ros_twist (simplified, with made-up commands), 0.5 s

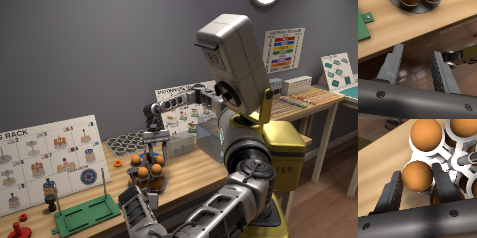R 342 -188 997, -17 44 -88, 94 35 0, 42. L 358 65 988, 2 -72 -69, -100 -3 0, 40. Base. Camera 198 770 1617, 6 -91 -41, -100 -7 0

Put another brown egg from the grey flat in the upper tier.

right_twist: {linear: {x: 0.000, y: 0.000, z: -0.008}, angular: {x: -0.01, y: -0.01, z: -0.01}}
right_gripper: {position: 0.057}
left_twist: {linear: {x: 0.000, y: 0.000, z: 0.000}, angular: {x: 0.00, y: 0.00, z: 0.00}}
left_gripper: {position: 0.040}
cmd_vel: {linear: {x: 0.000, y: 0.000}, angular: {z: 0.000}}
